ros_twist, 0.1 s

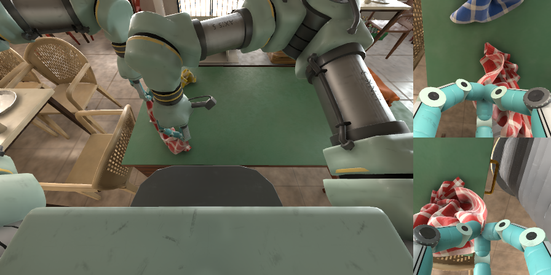R 322 81 1040, 2 1 -100, -94 35 -1, 0, tips 0 -9 143, 5 5 142, -5 3 142. L 485 213 1043, -2 0 -100, 61 -80 -1, 0, tips 0 8 142, 7 0 141, -8 -1 142. Base. Head 0 58. Camera 95 2 1388, 53 0 -85, 0 -100 0

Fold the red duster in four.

right_twist: {linear: {x: -0.002, y: -0.037, z: 0.099}, angular: {x: -0.02, y: 0.01, z: -0.29}}
right_gripper: {position: 0.024}
right_thumb: {thumb_x: 0.000, thumb_y: 0.000, thumb_z: 0.000}
right_index: {index_x: 0.000, index_y: 0.000, index_z: 0.000}
right_middle: {middle_x: 0.000, middle_y: 0.000, middle_z: 0.000}
left_twist: {linear: {x: 0.057, y: -0.113, z: 0.098}, angular: {x: 0.02, y: -0.04, z: -0.18}}
left_gripper: {position: 0.022}
left_thumb: {thumb_x: 0.000, thumb_y: 0.000, thumb_z: 0.000}
left_index: {index_x: 0.000, index_y: 0.000, index_z: 0.000}
left_middle: {middle_x: 0.000, middle_y: 0.000, middle_z: 0.000}
cmd_vel: {linear: {x: 0.000, y: 0.000}, angular: {z: 0.00}}
head: {pan: 0.00, tilt: 0.00}
